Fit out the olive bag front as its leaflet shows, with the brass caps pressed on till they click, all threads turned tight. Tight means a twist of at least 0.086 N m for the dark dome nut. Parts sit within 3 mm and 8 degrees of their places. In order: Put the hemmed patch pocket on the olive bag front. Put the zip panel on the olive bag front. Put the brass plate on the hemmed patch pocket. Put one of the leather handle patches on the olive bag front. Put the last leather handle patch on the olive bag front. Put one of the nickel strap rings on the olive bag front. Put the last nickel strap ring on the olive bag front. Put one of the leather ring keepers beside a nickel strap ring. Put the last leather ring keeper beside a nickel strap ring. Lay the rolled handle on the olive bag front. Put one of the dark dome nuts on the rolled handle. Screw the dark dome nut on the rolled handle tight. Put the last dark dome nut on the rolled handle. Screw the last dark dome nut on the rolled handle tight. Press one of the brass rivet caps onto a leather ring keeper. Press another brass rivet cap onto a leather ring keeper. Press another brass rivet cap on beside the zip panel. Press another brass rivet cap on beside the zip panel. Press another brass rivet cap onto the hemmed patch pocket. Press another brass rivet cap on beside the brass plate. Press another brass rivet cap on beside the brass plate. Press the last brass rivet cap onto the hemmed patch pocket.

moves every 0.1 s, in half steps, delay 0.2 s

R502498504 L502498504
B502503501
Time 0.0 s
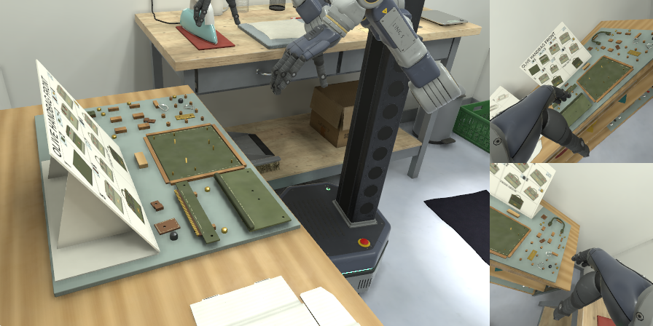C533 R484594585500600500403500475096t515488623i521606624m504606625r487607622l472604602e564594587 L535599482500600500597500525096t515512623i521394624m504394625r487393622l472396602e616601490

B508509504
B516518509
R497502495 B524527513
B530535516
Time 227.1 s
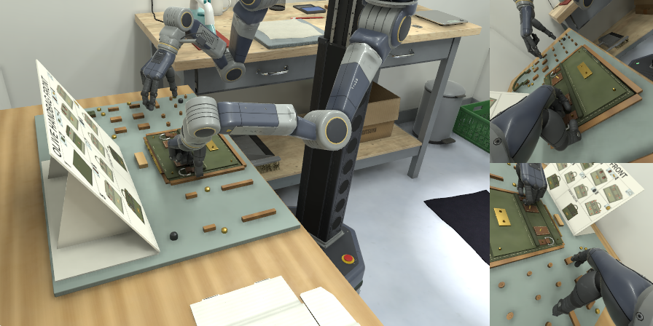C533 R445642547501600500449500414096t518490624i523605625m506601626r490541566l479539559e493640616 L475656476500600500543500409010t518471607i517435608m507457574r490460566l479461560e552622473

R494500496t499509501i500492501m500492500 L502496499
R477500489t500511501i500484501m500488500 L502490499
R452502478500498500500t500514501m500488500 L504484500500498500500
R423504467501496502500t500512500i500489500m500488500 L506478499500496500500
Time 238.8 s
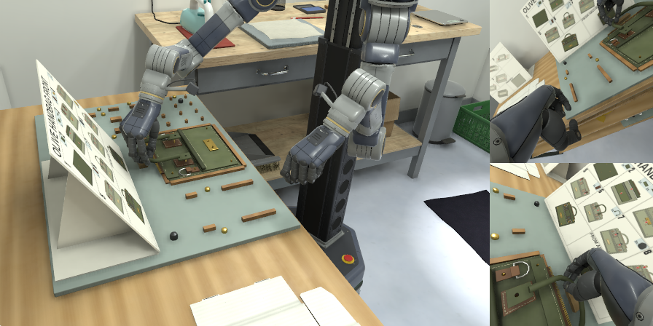C533 R446648478501600501456501410005t515536624i524557626m507556625r490543556l478542551e459621576 L538642447500600500587500549010t518471607i517435608m507457574r490460566l479461560e587646503

hold
hold
R501498502
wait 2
R501500502498498501500
R502504504497498503500
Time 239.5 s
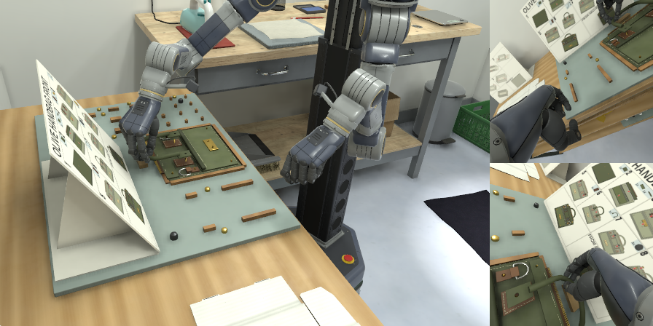C533 R446647478501600501456501410005t515536624i524557626m507556625r490543556l478542551e458620576 L538642447500600500587500549010t518471607i517435608m507457574r490460566l479461560e587646503

R502506504495498504500
R501508502495498503500
R501508502496498502500
R501510502
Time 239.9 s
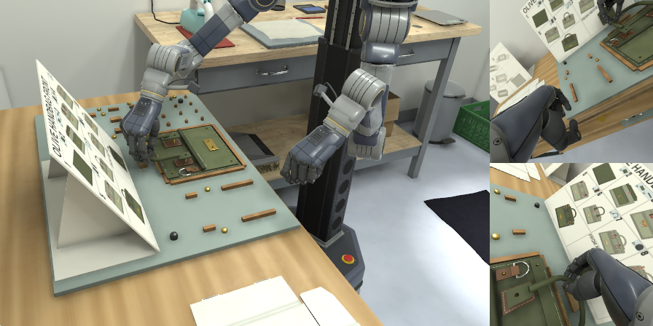C533 R446648478499600499457498410005t515536624i524557626m507556625r490543556l478542551e459621577 L538642447500600500587500549010t518471607i517435608m507457574r490460566l479461560e587646503

R501510502
R501508502
R501506502
R501504502
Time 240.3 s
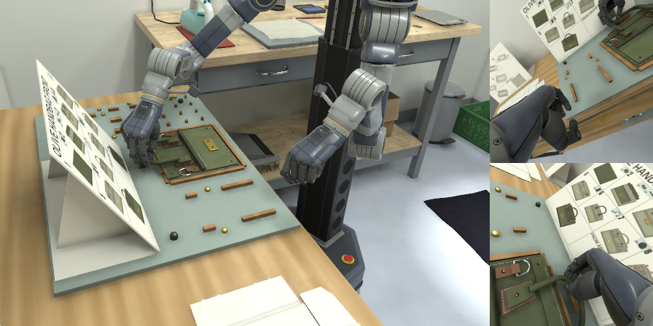C533 R446650478498600497458497409005t515536624i524557626m507556625r490543556l478542551e460623579 L538642447500600500587500549010t518471607i517435608m507457574r490460566l479461560e587646503

hold
hold
R501502502t501511497i499494498m499495498
Rt500499500i500499500m500499500
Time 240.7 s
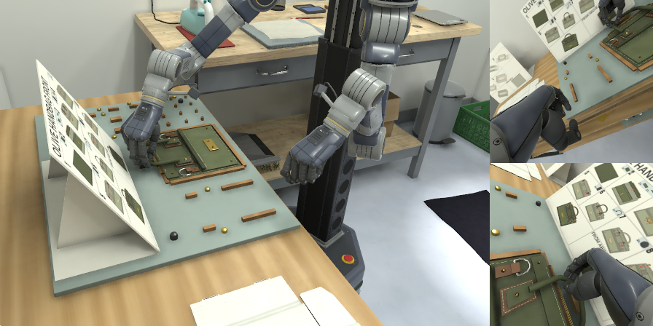C533 R446651478498600497458497409005t515536624i524557626m507556625r490543556l478542551e460623579 L538642447500600500587500549010t518471607i517435608m507457574r490460566l479461560e587646503

Rt500499500i500502500m500502500
Rt500498500i500503500m500503500
Rt500498500i500504500m500504500
hold
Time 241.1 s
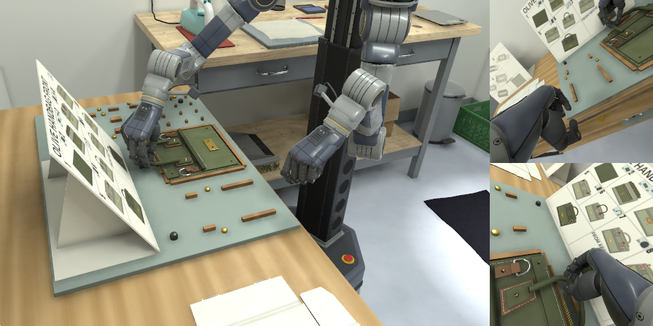C533 R446651478498600497458497409008t515534624i524557626m507557626r490543556l478542551e460623579 L538642447500600500587500549010t518471607i517435608m507457574r490460566l479461560e587646503

Ri500503500r500500501l500500501
Ri500501500r500497503l500498504
Rr500497504l500499503
Rr500497504l500499504
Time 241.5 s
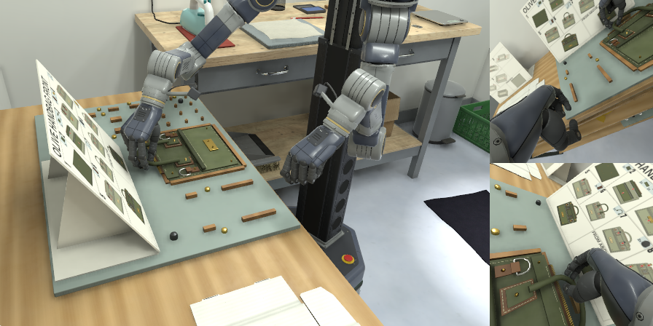C533 R446652478498600497458497409014t515532624i524561626m507561626r490543556l478542551e461623579 L538642447500600500587500549010t518471607i517435608m507457574r490460566l479461560e587646503

Rr500500506
Ri499499499r500500505l501498504
hold
R503496501r500500502l501499503
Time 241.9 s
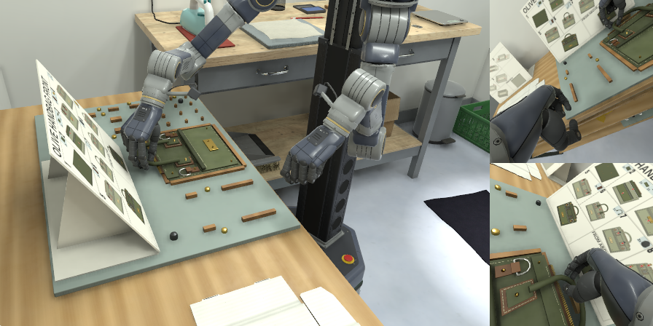C533 R446652478498600497458497409014t515532624i524562626m507561626r490540563l478541556e461623579 L538642447500600500587500549010t518471607i517435608m507457574r490460566l479461560e587646503

R503492501
R501486502e490490498
R501478502l500500501
R501470502
